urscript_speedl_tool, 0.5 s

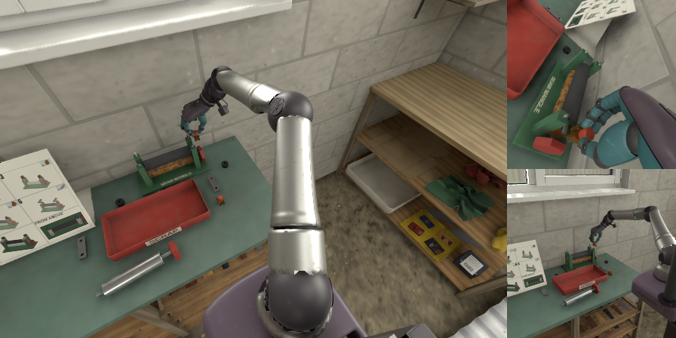R -218 624 688, -10 99 11, -94 -5 -34, 11, tips 16 35 124, 23 61 125, 6 61 125, -10 41 57, -22 41 52. Base. Camera 803, 0 78 63, 100 0 0

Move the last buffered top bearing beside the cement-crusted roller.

speedl(in_tool([0.005, -0.125, 0.178, 0.09, -0.04, 0.58]), a=5)
rq_move(255)
set_thumb([0.000, 0.000, 0.000])
set_index([0.000, -0.002, 0.000])
set_middle([0.000, 0.000, 0.000])
set_ring([0.000, 0.000, 0.000])
set_little([0.000, 0.000, 0.000])
set_base([0.000, 0.000, 0.000])
